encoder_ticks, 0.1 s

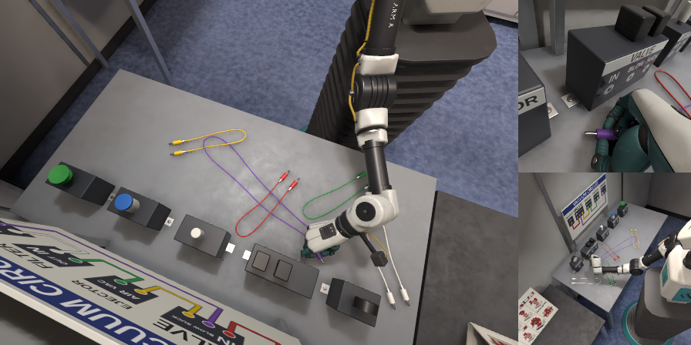R joints 29 -1 51 -42 -64 106, 588 -316 -4, 34 2 -94, 8 -100 0, 5, tips 18 31 106, 18 59 108, 6 44 74, -10 40 66, -22 39 60. Torso joints 449. Base. Camera 596 -486 718, -35 2 -94, 5 100 0
2381,2034,2625,1572,1319,3260,5,18,31,106,18,59,108,6,44,74,-10,40,66,-22,39,60,449,0,0,2048

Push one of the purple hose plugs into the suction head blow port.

2381,2034,2621,1571,1321,3261,0,19,43,100,20,47,101,6,44,71,-10,40,63,-21,40,57,449,0,0,2048
